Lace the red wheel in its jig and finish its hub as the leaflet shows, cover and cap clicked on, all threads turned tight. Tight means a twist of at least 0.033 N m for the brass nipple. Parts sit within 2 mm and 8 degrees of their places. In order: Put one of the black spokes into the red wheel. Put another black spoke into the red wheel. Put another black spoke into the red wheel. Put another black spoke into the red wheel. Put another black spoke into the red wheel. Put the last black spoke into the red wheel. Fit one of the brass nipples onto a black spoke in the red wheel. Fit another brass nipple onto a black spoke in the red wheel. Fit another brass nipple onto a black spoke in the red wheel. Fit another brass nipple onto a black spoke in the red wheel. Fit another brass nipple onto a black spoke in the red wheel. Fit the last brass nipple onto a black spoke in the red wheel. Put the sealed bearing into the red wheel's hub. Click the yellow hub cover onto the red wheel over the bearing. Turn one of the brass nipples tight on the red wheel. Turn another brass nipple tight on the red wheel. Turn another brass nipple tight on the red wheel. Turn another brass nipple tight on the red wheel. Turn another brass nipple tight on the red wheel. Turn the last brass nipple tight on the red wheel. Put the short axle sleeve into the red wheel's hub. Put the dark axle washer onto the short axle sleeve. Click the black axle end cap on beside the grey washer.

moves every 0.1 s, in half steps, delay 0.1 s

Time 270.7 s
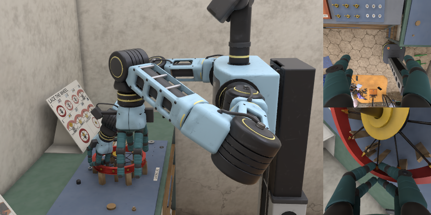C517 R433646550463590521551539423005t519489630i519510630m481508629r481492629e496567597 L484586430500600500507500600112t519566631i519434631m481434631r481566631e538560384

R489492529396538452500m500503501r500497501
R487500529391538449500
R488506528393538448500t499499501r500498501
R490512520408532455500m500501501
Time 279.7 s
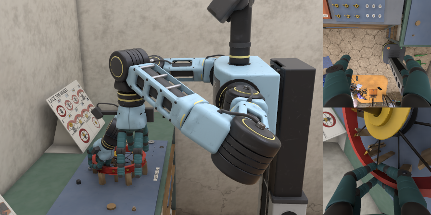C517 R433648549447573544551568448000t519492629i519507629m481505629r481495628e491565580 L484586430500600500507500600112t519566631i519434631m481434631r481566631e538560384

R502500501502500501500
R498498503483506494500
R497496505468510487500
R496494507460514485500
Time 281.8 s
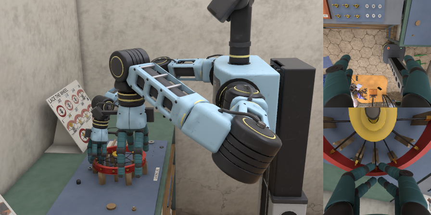C517 R432646552488596473535479409007t519488630i519511630m481510630r481490630e501571606 L484586430500600500507500600112t519566631i519434631m481434631r481566631e538560384

R490512520413530458500t500501500
R494514510431522467500t500499501i500503501m500504501r500496501
R498514503454514479500
R500510500473510486500m500503502r500497502
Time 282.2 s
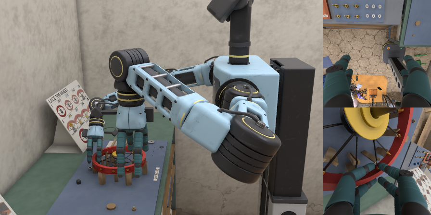C517 R431648554500578438514438423007t518488630i519510630m481510630r481490630e503581605 L484586430500600500507500600112t519566631i519434631m481434631r481566631e538560384

R501506498487504494500t500502499i500497499m500496499r500504499
hold
Ri500496499
hold
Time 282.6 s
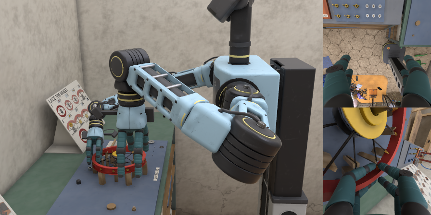C517 R430648553501573431509432428004t518490630i519510630m481508630r481492630e502585601 L484586430500600500507500600112t519566631i519434631m481434631r481566631e538560384

hold
Rm500499500r500501500
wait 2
Rt500504499i500492497m500493497r500507497
Rt500509496i500484492m500485492r500515492
Rt500513494i500479489m500480489r500520489
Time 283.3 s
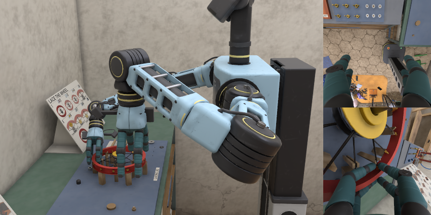C517 R430648553501573431509432428002t518491629i519508630m481506629r481494629e502585601 L484586430500600500507500600112t519566631i519434631m481434631r481566631e538560384

Ri500480489m500481489r500519489
R503498499505498503500i500479489m500481489r500519489
R503496499515494509500
R503494495533488518500
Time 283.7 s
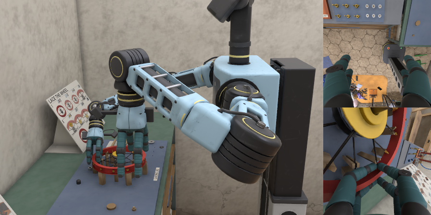C517 R430648553501573432510432427000t518492629i519507629m481505629r481495629e502585601 L484586430500600500507500600112t519566631i519434631m481434631r481566631e538560384

R505494492549484528500t500507497i500487494m500488494r500512494
R506492490559480534500t500505498i500489495m500490495r500510495
R507494488564476537500t500503499i500492496m500494497r500506497
R507494488567476537500
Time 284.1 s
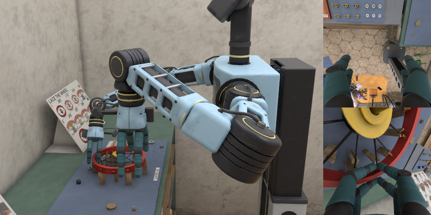C517 R430648552495588452524454414000t518492629i519508629m481506629r481494629e502578605 L484586430500600500507500600112t519566631i519434631m481434631r481566631e538560384

R507496488568476535500m500493497
R507498488568476535500t500505498i500489495m500490496r500510496
R509500489568474535500t500507497i500487494m500488494r500512494
R509502489569474533500t500509497i500485493m500486493r500514493
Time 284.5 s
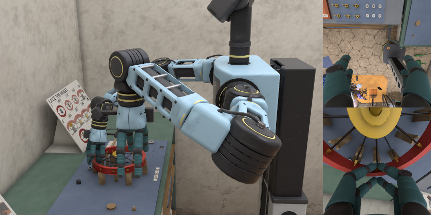C517 R431647551480597488543497410000t518491629i519508629m481506629r481494629e499568603 L484586430500600500507500600112t519566631i519434631m481434631r481566631e538560384

R509502489570476532500t500510495i500483491m500484491r500516491
R509504489573476531500t500512494i500481489m500481489r500519489
R508506491573476531500t500512494i500480489e472492405
R507506493565478528500m500481489r500519489
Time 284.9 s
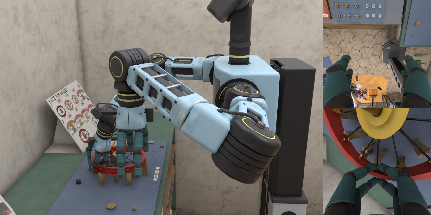C517 R432648550461589523552542425000t518492629i519507629m481505629r481495629e494563592 L484586430500600500507500600112t519566631i519434631m481434631r481566631e538560384

R506506494553484524500
R505504496537490516500e493520451
hold
R503500502500500500500
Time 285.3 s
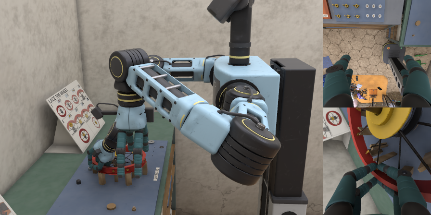C517 R432648549446571545550570450000t518492629i519507629m481505629r481495629e491564579 L484586430500600500507500600112t519566631i519434631m481434631r481566631e538561384

R500498504481506493500e507506535
R499494506468510487500
R497492508460512485500
R499494506465510488500
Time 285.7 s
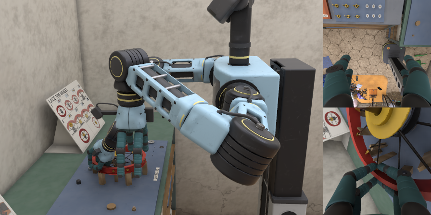C517 R432648549450577540551563442000t518492629i519507629m481505629r481495629e492565585 L484586430500600500507500600112t519566631i519434631m481434631r481566631e538561384

R500496504
R501498503490502496500
hold
hold
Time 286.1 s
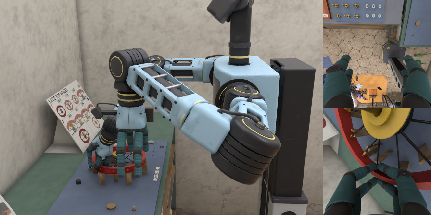C517 R432648549455583532552554433000t518492629i519507629m481505629r481495629e493565588 L484586430500600500507500600112t519566631i519434631m481434631r481566631e538561384

hold
Rt500509496i500484492m500485492r500515492
Rt500503499i500495498m500495498r500505498
R502498501498500499500t500499500i500501500m500501500r500499500
R503494502489504495500t500499500m500501500r500499500
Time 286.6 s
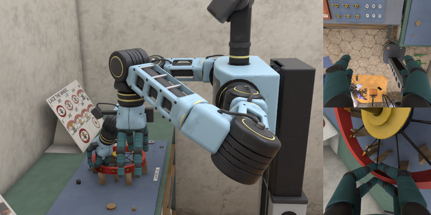C517 R432648549455584532552553433000t518492629i519508630m481506629r481494629e493565589 L484586430500600500507500600112t519566631i519434631m481434631r481566631e538561384

R506488506476508490500
R504486512450518478500t500499500i500501500m500501500r500499500
R500484519425526465500
R493488526405534455500t500499500i500501500
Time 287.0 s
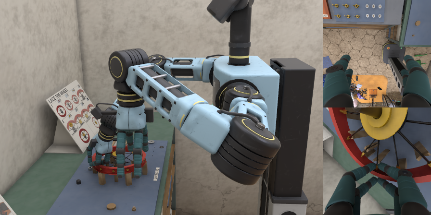C517 R433647549462590522551541425003t518490629i519509630m481507630r481492629e495565594 L484586430500600500507500600112t519566631i519434631m481434631r481566631e538561384

R487494529394538451500m500502500r500498500
R487502529392540447500t500499501i500502501m500503501r500497501
R487508525397538450500t500499501m500504501r500496501
R491512518413530458500t500499501i500502501
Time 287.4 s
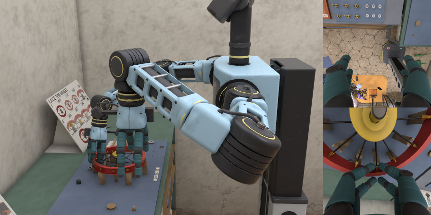C517 R432646553492594466532470410006t518489630i519511630m481510630r481490630e502576606 L484586430500600500507500600112t519566631i519434631m481434631r481566631e538561384

R494514510433522468500t500499501r500498501
R498512503455514477500
R500510500473510486500
Rt500503499i500495499m500496499r500505499
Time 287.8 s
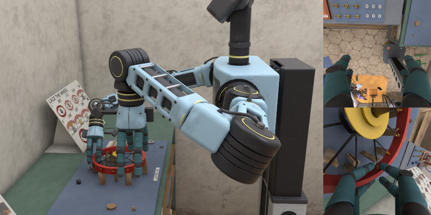C517 R430648554501577436513436424008t518488631i519512631m481512631r481488631e502584603 L484586430500600500507500600112t519566631i519434631m481434631r481566631e538561384

R503502499494502499500t500502500i500498500m500498500r500502500
Rt500503499i500496499m500496499r500504499
hold
R503500499500500500500t500502499i500495498m500497499r500504498
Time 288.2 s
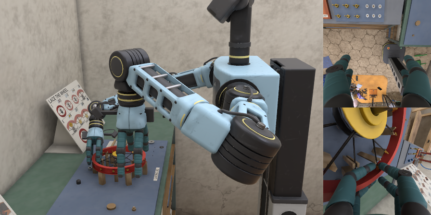C517 R430648553502572431510431428004t518490630i519510631m481509630r481491630e502586602 L484586430500600500507500600112t519566631i519434631m481434631r481566631e538561384

Rr500503499
hold
hold
Ri500497499
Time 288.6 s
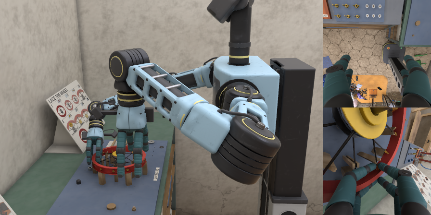C517 R430648553502573431509431428003t518491630i519509630m481508630r481493630e502586601 L484586430500600500507500600112t519566631i519434631m481434631r481566631e538561384

Rt500502499i500496498m500498499r500502499
Rt500506497i500490495m500492496r500508496
Rt500506498i500490496
R503498499508498505500m500493497r500507497
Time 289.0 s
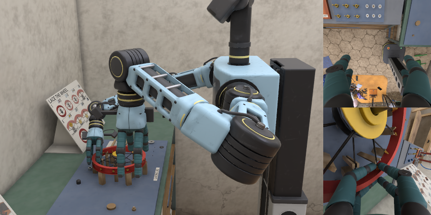C517 R430648553502573431509431428001t518491630i519509630m481507629r481494629e502586601 L484586430500600500507500600112t519566631i519434631m481434631r481566631e538561384

R504494498520494513500
R505492496538488522500
R507492493552482530500
R508492491561478535500i500489496m500492497r500508497
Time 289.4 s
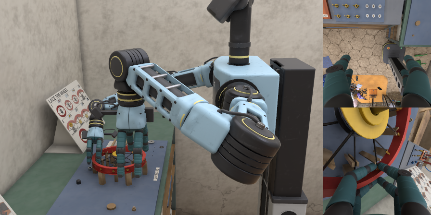C517 R430648553499579439516440421000t518492630i519508630m481506629r481494629e503583604 L484586430500600500507500600112t519566631i519434631m481434631r481566631e538561384

R509492489567476537500t500506498i500489495
R510494487567476537500t500506497i500487494m500491496r500509496
R508496486568476535500t500507497m500490495r500510495
R508496486568474535500t500509496i500484492m500487493r500513493
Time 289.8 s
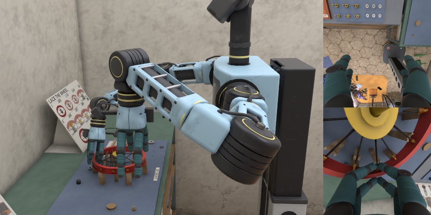C517 R431648552487595472536479409000t518492630i519508630m481506629r481494629e501573606 L484586430500600500507500600112t519566631i519434631m481434631r481566631e538561384

R509498489569474533500t500511495i500482491m500485492r500515492
R509500489570476532500t500512494i500480489m500483490r500517490e467462435
R509502489570476532500t500514493i500478487m500481489r500519489
R509504489573478531500
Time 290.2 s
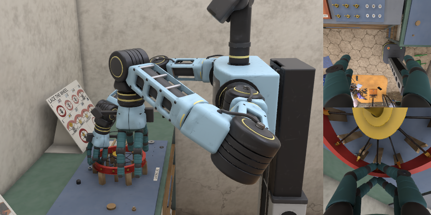C517 R432648550467594513550529418000t518492630i519508630m481506629r481495629e495564595 L484586430500600500507500600112t519566631i519434631m481434631r481566631e538561384

R511506490571478530500
R509506494564480526500
R506506494551484520500
R504504498532490513500
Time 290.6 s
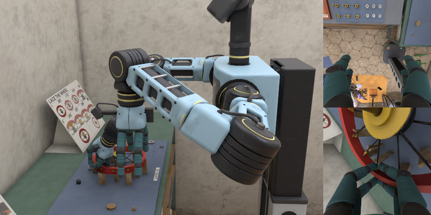C517 R433648549449576541552565444000t518493630i519508630m481506629r481495629e491565581 L484586430500600500507500600112t519566631i519434631m481434631r481566631e538561384

hold
R502498501494502499500
R500496504477508491500
R499494506465512488500t500512494i500480488m500483490r500517490
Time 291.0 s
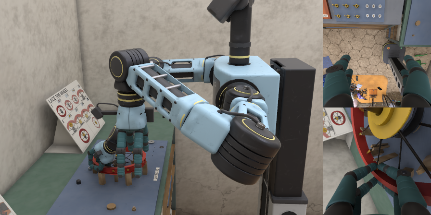C517 R433648549446571545551570450000t518493630i519507630m481506629r481495629e491565581 L484586430500600500507500600112t519566631i519434631m481434631r481566631e538561384

R499492506460512485500t500510495i500481490m500484492r500515491
R500494504470510488500
hold
R501498503
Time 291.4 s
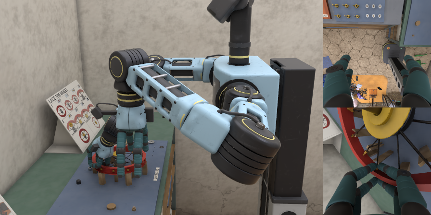C517 R432648549455583533552555434000t518492630i519508630m481506629r481495629e493564588 L484586430500600500507500600112t519566631i519434631m481434631r481566631e538561384

hold
hold
hold
Rt500507497i500488494m500490495r500510495
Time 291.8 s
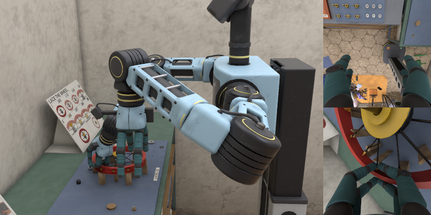C517 R432648549455583532552554433000t518493630i519508630m481506629r481495629e493564588 L484586430500600500507500600112t519566631i519434631m481434631r481566631e538561384

Rt500501499i500498499m500498499r500502499
Rt500498500i500502500m500502500r500498500
Rt500498500m500502500
hold
hold
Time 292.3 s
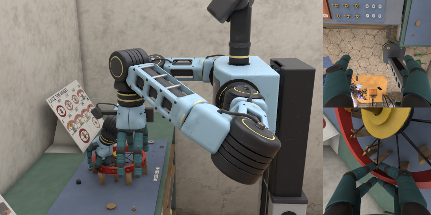C517 R432648549455583533552554433004t518490630i519510630m481508629r481493629e493564588 L484586430500600500507500600112t519566631i519434631m481434631r481566631e538561384

R503496502494502499500
R505492503484504495500
R505486508466510486500t500499500i500501500m500501500r500498500
R502484513441520473500
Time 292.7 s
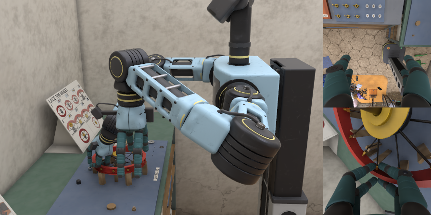C517 R433648549456585530552551431004t518490630i519510630m481508629r481493629e493564589 L484586430500600500507500600112t519566631i519434631m481434631r481566631e538561384

R496486518418528461500i500502500m500502500r500498500
R489490526402536453500t500498501i500503500m500503501r500497501
R487496529392538450500t500499501i500501500
R487504529393538448500t500499501i500501501r500497502
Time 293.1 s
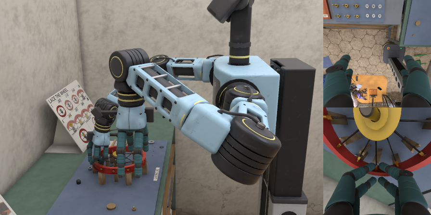C517 R433646551477597497546508411007t518489630i519512630m481510629r481491629e498567602 L484586430500600500507500600112t519566631i519434631m481434631r481566631e538561384

R488510523400536452500m500502501
R492514516419528459500
R496514507439522469500
R499512502461514480500
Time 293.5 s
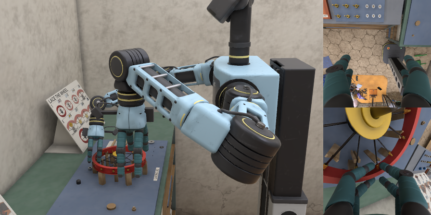C517 R431647554499582442517443420009t518488631i519513631m481512631r481488631e502582604 L484586430500600500507500600112t519566631i519434631m481434631r481566631e538561384

R503508499479508489500t500501500i500498499m500499500r500502499
Rt500503499i500494498m500495499r500506498
R503502499496500500500
hold
